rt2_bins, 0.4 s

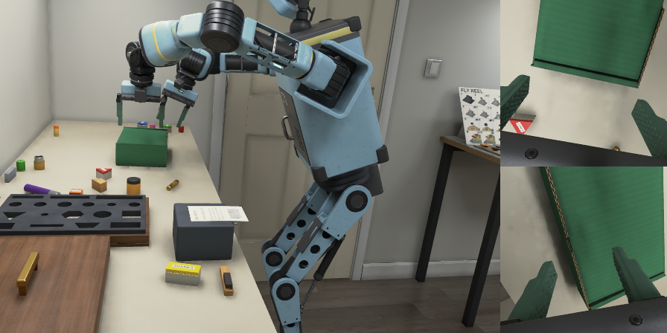R 497 -23 131, 34 3 -94, 94 6 34, 60. L 572 116 144, 2 -15 -99, -100 -6 -1, 110. Base. Camera 392 1500 434, -11 -95 -28, -99 9 9

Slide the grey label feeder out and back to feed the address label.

0 128 128 128 128 128 128 115 128 128 128 128 128 128 0 131 154 126
